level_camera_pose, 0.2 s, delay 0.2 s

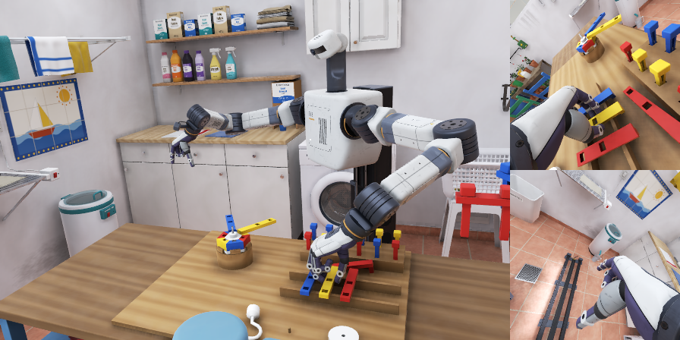R -333 419 1629, -2 100 -3, -80 0 59, 72, tips 16 -12 123, 15 105 123, 6 43 75, -10 40 66, -22 39 59. L 136 520 852, -1 100 0, 93 1 -37, 19, tips 15 -29 125, 24 -62 126, 6 -62 126, -10 -40 67, -21 -40 59. Base. Camera 570, -2 28 96, 100 8 0
R417605657498600497420500559072t500500500i500500500m500500500r500500500l500500500 L534630463499600500593501463019t500500500i500500500m500500500r500500500l500500500 B500500500

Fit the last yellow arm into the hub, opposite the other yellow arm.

R417605657498600498420500559071l500500499 L534631463500600500593500463001t502480494i499507497m500508497r500500496l501500497
